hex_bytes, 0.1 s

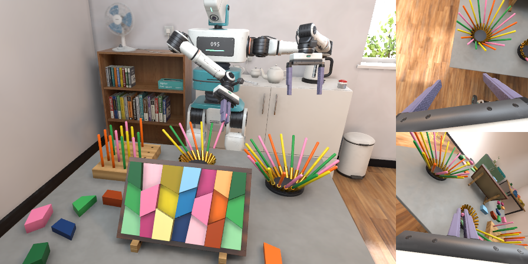R 125 432 1154, -10 54 -83, -80 -54 -26, 9. L 475 307 1187, 3 97 -26, -99 0 -11, 128. Base. Camera 598, 1 39 92, 100 -1 0

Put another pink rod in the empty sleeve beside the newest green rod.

7DC80C83F800800800FFE800800800800800800000800800800
